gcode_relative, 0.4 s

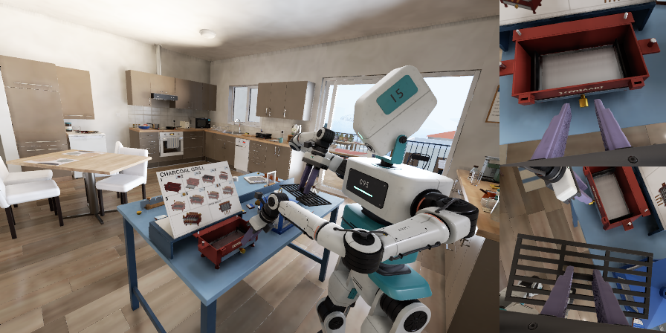R 307 -169 321, 28 5 -96, 18 -98 0, 32. L 563 -105 117, 30 -40 -86, -80 -60 0, 40. Base. Camera 733 661 644, -19 -95 -25, -98 18 7

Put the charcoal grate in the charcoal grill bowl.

T1 G91 G1 X0.0 Y0.0 Z0.0 A0.0 B0.0 C0.0 S0.0
T2 G91 G1 X-4.3 Y12.1 Z2.3 A0.0 B0.0 C2.0 S40.0
